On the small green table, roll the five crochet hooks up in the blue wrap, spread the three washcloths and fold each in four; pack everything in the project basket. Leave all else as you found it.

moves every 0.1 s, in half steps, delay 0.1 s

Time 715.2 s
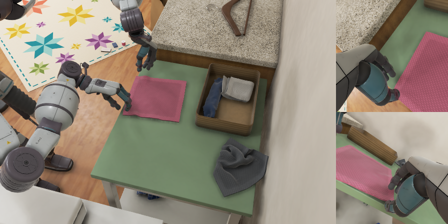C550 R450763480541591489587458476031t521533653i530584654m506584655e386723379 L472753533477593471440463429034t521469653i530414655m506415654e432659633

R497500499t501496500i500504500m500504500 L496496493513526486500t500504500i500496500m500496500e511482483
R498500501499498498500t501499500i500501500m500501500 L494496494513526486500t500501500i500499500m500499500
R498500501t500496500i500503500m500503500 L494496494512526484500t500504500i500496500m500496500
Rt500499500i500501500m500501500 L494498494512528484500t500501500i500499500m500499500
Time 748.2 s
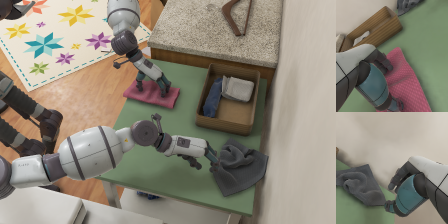C550 R530743393543590489588456480030t521533653i530583655m506583655e377704362 L481764505500600500404500527085t521494653i530389655m506388654e438683625

hold
Lt500501500
L499504503
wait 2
Lm500501500
Lt500502500i500499500m499500500
L501502502t500503500i500498500m500498500
Lt500504500i500497500m500497500
L501502502500498500500
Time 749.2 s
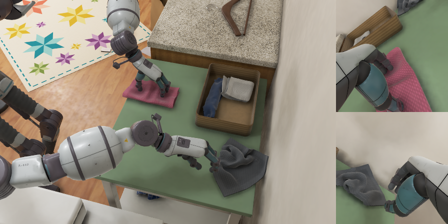C550 R530743393543590489588456480030t521533653i530583655m506583655e377704362 L481764506500600500404500527086t521495653i530389655m506388654e438683625

Lt501503500i500497500
Lt501504499i500496499m500497500
L500502500t501505499i500494499m499495500
Lm499495500
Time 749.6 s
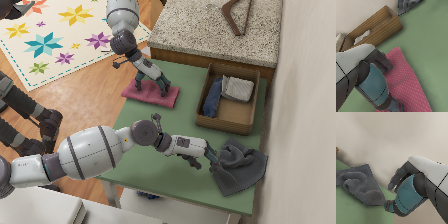C550 R530743393543590489588456480030t521533653i530583655m506583655e377704362 L481764506500600500403500526093t521499653i530386655m506386654e438684625

Lt500503500i500496500m500496501
Li500498500
Lt500505500i500496500m500495500
hold
hold
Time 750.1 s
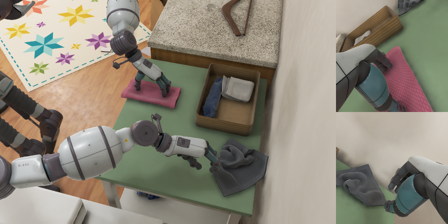C550 R530743393543590489588456480030t521533653i530583655m506583655e377704362 L481764506500600500403500526104t521504653i530379654m506380655e438684625

Lt500502500i500498500m500497500
Li500499500
Lt500500501
Li500501500
Lt500498500
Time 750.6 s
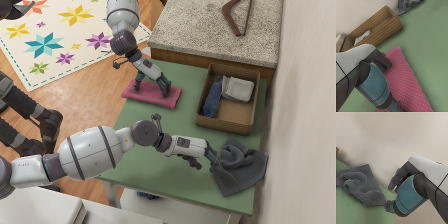C550 R530743393543590489588456480030t521533653i530583655m506583655e377704362 L481764506500600500403500526111t521508653i530377654m506377654e438684625

Lt500492501i500505501m500502500
Lt500486502i500509502m500505500
Lt500482502i500512502m500507500
Lt500488501i500508501m500505500
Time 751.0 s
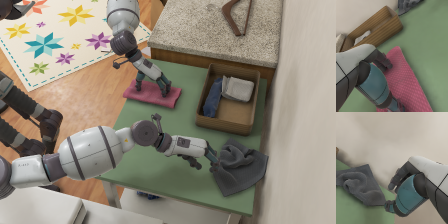C550 R530743393543590489588456480030t521533653i530583655m506583655e377704362 L481764506500600500403500526101t521501654i530381655m506379654e438684625

L500500500t500495500
L498496501t500501499i500501499
L498488501t500504499i500499499
L496478502500502500500t500505499
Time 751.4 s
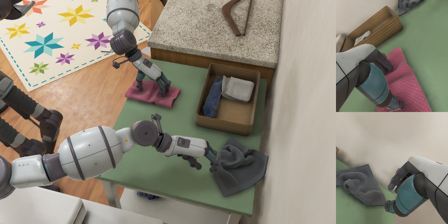C550 R530743393543590489588456480030t521533653i530583655m506583655e377704362 L481763506500600500403500526085t521492655i530388655m506383654e438684625

L488474504499502498500t500497499i500503500m500504500
L476478506498502492500t501488500i500508500m500506500
L468488508495502487500t500504499i500499499m500501500
L477496508496502488500t500505499i500499499m500502500
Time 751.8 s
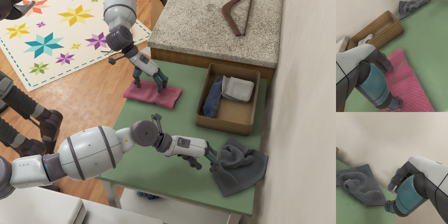C550 R530743393543590489588456480030t521533653i530583655m506583655e377704362 L478759507504600499404504527077t522487654i530392655m506388654e436682627

Lt500505499i500499500m500501500
Lt500492500i500506500m500503500
L502500499500500500500t500498500i500503500
L498500501t500498500i500504500m500505500
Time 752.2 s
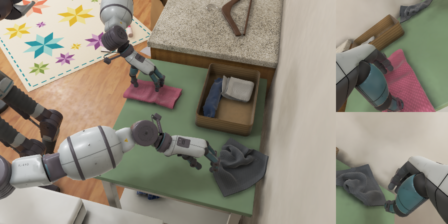C550 R530743393543590489588456480030t521533653i530583655m506583655e377704362 L476758507508600498404508528078t522490653i530393655m506389654e434684630

L492500502498500496500m500505500
L484500504499500494500t500496500i500503500m500501500
L477500508497502490500t500501500i501500500m500501500
L471502509495502487500t500501500i500499500m500501500
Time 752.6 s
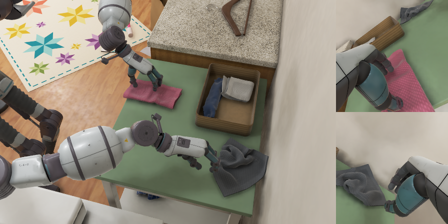C550 R530743393543590489588456480030t521533653i530583655m506583655e377704362 L474758508511599497405511528074t522488653i530396655m506393654e433684630

L464504510496502484500t499500500i500501500m500501500
L463504511496502484500t500495500i500505500m500504500e484512517
L465504512496502484500m500505500
L465510512495502482500m500505500
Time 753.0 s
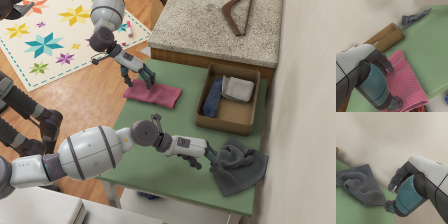C550 R530743393543590489588456480030t521533653i530583655m506583655e377704362 L467759510522597493407523528069t521487653i530398655m506396654e430688635

L466518509493502483500t500497500i500502500m500501500
L467522511492502481500t500501500i500501500m500501500
L469522510494502480500t500501500i500499500
L469522510494502480500t499500500i500499500m500501500
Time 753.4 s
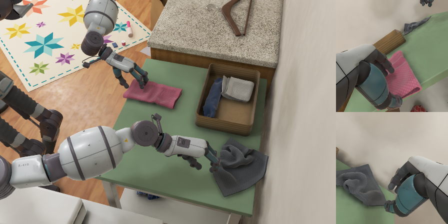C550 R530743393543590489588456480030t521533653i530583655m506583655e377704362 L461762512535593489412537529065t522485653i530400655m506399654e425693638

L469522510494500480500i500501500e482532509
L475522509494500485500t500498500e487524505
L484522504497500490500t501494500i500504500m500502500
L492520502499500494500t501500500i500501500m500501500
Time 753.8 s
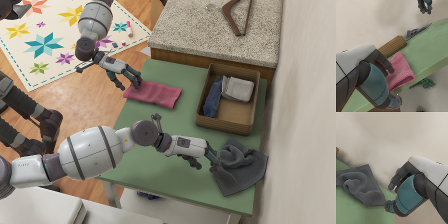C550 R530743393543590489588456480030t521533653i530583655m506583655e377704362 L455766514546587485417549527063t521484653i530401655m506399654e421700640

L497514499t500501500i500499500m500501500
L500508500t500502500
Li500499500
hold
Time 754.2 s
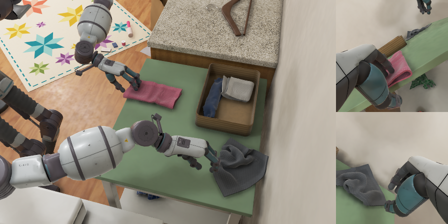C550 R530743393543590489588456480030t521533653i530583655m506583655e377704362 L455768514548586484418550527062t522483653i530401655m506400654e421702640

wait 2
L500502500
L498502501499502503500
L498502501
L498502501500500500500
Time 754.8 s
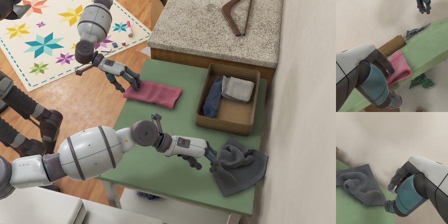C550 R530743393543590489588456480030t521533653i530583655m506583655e377704362 L455769514547587484418549528062t522483653i530401655m506400654e420702640

hold
L496502500500498500500
L493502499
L489504501500496500500
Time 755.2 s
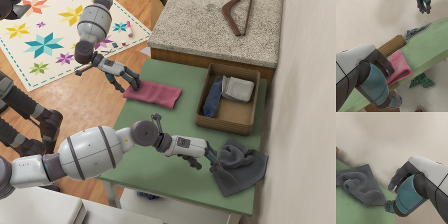C550 R530743393543590489588456480030t521533653i530583655m506583655e377704362 L454769514547587484417549527062t522483653i530401655m506400654e420703640

L489504501
L488504499500496500500
L488502499500496500500
L488502499500496500500
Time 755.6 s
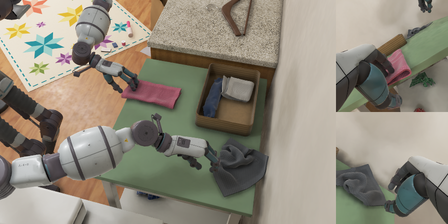C550 R530743393543590489588456480030t521533653i530583655m506583655e377704362 L452770514548587485417550524062t522483653i530401655m506400654e420705639

L491502500m500501500
L494502501
hold
Lm500502500
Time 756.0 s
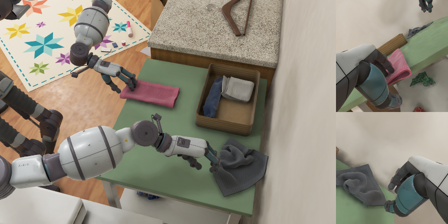C550 R530743393543590489588456480030t521533653i530583655m506583655e377704362 L450770514548587486417550523063t522483653i530400655m506400655e420706638

hold
L500502500i499501500
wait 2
L503506501498498488500t500498500i500503500m500503500
L505508502495498473500t500497500i501502500m500501500
L504510500493500470500t500490499i500506499m500503499
L505508497492500472500t500498500i500502500m500503500e496526493
